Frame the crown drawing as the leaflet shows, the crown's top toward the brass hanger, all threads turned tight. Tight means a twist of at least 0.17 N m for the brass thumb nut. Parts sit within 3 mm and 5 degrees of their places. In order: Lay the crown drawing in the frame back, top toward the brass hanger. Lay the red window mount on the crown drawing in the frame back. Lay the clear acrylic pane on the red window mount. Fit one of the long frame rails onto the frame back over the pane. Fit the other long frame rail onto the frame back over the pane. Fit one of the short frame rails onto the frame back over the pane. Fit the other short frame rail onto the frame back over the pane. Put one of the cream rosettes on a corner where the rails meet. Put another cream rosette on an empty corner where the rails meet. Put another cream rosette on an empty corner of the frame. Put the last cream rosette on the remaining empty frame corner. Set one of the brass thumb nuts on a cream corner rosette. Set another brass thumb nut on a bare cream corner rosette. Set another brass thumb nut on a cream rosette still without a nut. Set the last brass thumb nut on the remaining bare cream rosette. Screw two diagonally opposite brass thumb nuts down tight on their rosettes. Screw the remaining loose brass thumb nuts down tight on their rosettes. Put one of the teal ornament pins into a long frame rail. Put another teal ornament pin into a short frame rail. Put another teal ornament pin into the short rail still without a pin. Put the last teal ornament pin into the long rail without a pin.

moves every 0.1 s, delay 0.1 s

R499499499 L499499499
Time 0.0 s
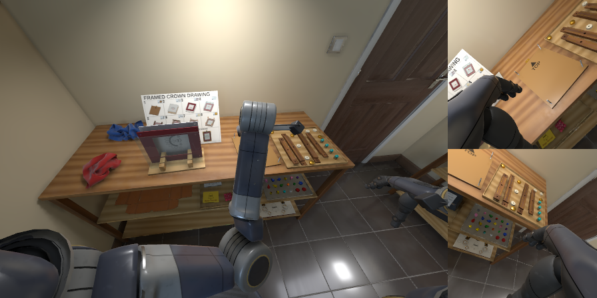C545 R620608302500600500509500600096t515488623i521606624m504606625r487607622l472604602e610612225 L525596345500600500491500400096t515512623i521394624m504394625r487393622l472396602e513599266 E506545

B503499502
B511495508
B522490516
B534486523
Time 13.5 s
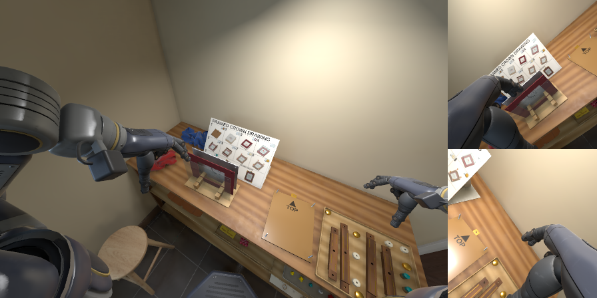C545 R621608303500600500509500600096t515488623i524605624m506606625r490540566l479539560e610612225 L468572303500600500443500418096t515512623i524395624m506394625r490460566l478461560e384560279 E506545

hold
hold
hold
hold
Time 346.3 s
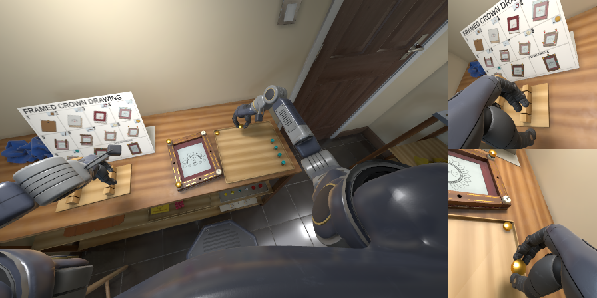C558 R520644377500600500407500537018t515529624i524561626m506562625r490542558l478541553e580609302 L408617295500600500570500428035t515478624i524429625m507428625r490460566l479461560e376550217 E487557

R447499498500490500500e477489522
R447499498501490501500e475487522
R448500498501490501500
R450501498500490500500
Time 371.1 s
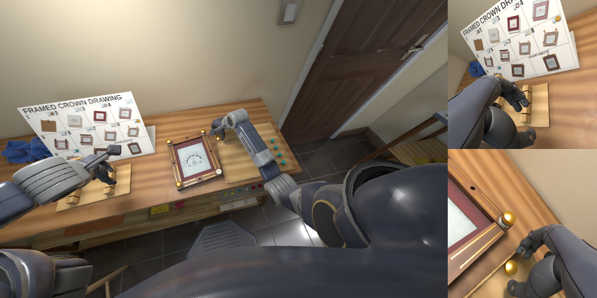C558 R495656371500600500441500581042t515518625i524575626m506575625r490540566l479539559e552625288 L408617295500600500570500428035t515478624i524429625m507428625r490460566l479461560e376550217 E487557

R501492496500512500500
R501491495500515501500
R502491495500516501500
R502493495500514500500
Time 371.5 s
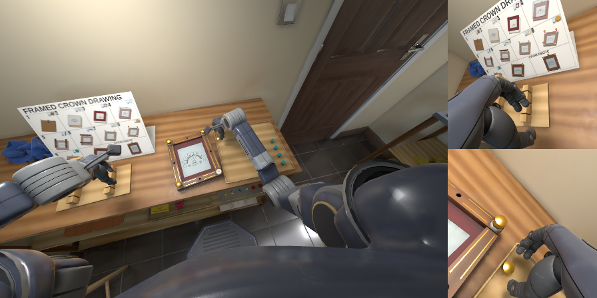C558 R495652370499600500457500590042t515518625i524575626m506575625r490540566l479539559e551626286 L408617295500600500570500428035t515478624i524429625m507428625r490460566l479461560e377550217 E487557

R502494496500511499500
R501496497500507500500
R501497498500504500500
R501498499500502500500
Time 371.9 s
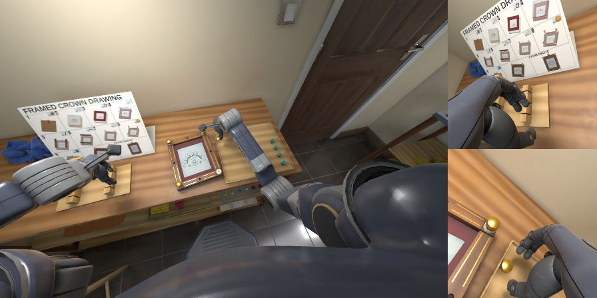C558 R496650369500600500471500596042t515518625i524575626m506575625r490540566l479539559e549626286 L408617295500600500570500428035t515478624i524429625m507428625r490460566l479461560e377550217 E487557

hold
hold
R501500499
hold
hold
R501500499
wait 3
R500503501500504500500t500504500i500498500m500499500
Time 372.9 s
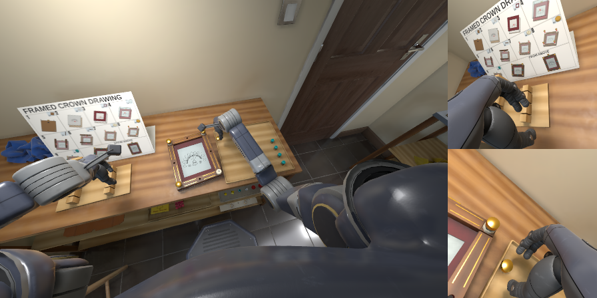C558 R496650368500600500472500596042t515518625i524575626m506575625r490540566l479539559e549626286 L408617295500600500570500428035t515478624i524429625m507428625r490460566l479461560e377550217 E487557

R499506502500508500500t500509499i500496499m500496499r500500498l500500498
R498508504500510500500t500503500i500498500m500499500r500500499l500499500
R498509505500512500500t500499500m500499500r500500501l500500501
R498509504500511500500r500500501
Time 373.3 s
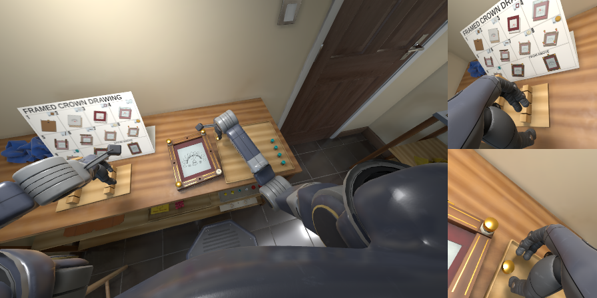C558 R495653370500600500482500598033t515524624i524572625m506573625r490540565l479539558e548626286 L408617295500600500570500428035t515478624i524429625m507428625r490460566l479461560e376550217 E487557

R500508502500508500500
R500511501
R500515500
R501515499
